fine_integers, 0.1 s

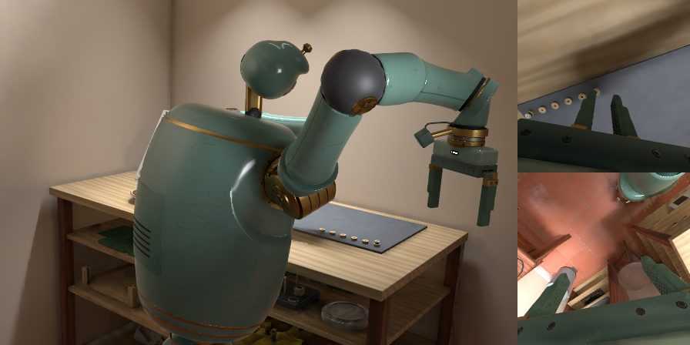R 324 -422 278, 0 0 -100, 0 100 0, 110. L 463 250 108, -1 0 -100, 14 99 0, 24. Base. Camera -490 -1164 565, 46 86 -22, 88 -47 5
32403,-42211,27799,-29,-31411,2,11000,46324,24969,10839,-2206,-31202,-44,2376,0,0,0

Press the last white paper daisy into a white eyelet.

32403,-42230,27781,-29,-31407,-27,11000,49207,19992,10890,-1529,-31322,-9,2376,0,4,-2
